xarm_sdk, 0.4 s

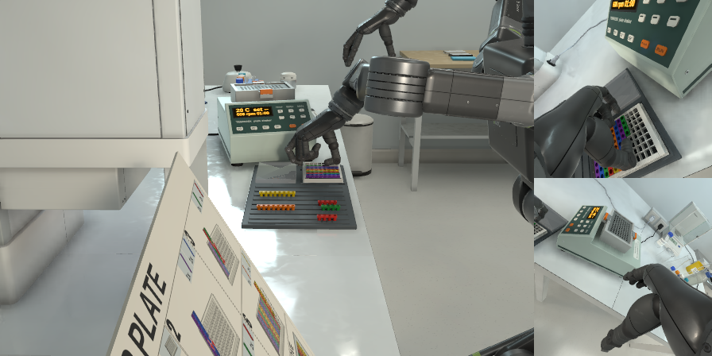R 344 -343 1059, 0 0 -100, 100 0 0, 96, tips 15 -12 123, 21 106 124, 4 106 125, -13 107 122, -28 104 102. L 499 -36 869, 0 0 -100, -100 1 0, 29, tips 15 -16 107, 16 -77 108, 6 -43 73, -9 -41 65, -22 -39 59. Base. Camera 538 1297 1280, 5 -95 -31, -100 -4 -1
right.set_servo_cartesian([343.7, -343.4, 1059.4, -180.0, -0.1, 90.0])
right.set_gripper_position(850)
right.move_thumb(15.0, -12.0, 123.1)
right.move_index(21.1, 105.6, 124.2)
right.move_middle(4.0, 106.3, 125.3)
right.move_ring(-12.5, 106.7, 121.6)
right.move_little(-28.1, 104.4, 102.2)
left.set_servo_cartesian([498.7, -35.5, 868.7, 179.8, -0.1, -90.7])
left.set_gripper_position(256)
left.move_thumb(14.7, -16.1, 106.9)
left.move_index(16.0, -76.7, 108.0)
left.move_middle(6.2, -43.3, 73.3)
left.move_ring(-9.5, -40.5, 64.8)
left.move_little(-21.6, -39.1, 58.9)
base.move(0.0, 0.0, 0.0)

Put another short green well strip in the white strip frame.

right.set_servo_cartesian([343.9, -343.4, 1059.3, -180.0, -0.1, 90.0])
right.move_thumb(14.9, -12.0, 123.1)
left.set_servo_cartesian([496.5, -13.9, 878.5, 179.9, 0.0, -90.8])
left.set_gripper_position(257)
left.move_thumb(16.4, -16.4, 106.7)
left.move_index(16.3, -76.1, 107.5)
left.move_middle(6.2, -43.3, 73.4)
left.move_ring(-9.5, -40.4, 65.4)
left.move_little(-21.4, -39.2, 58.5)
